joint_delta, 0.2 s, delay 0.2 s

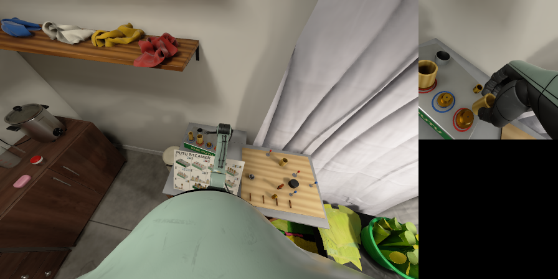R joints 13 21 84 -1 -68 3, 709 -109 965, 0 0 -100, 96 -27 0, 26, tips 20 32 148, 31 76 150, 8 79 150, -13 52 67. Torso joints 793. Base. Camera 104 30 1767, 60 -6 -80, -7 -100 2

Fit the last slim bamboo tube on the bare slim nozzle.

R423496481451521583485t501517496i499492498m500490496r500499500 B500500500
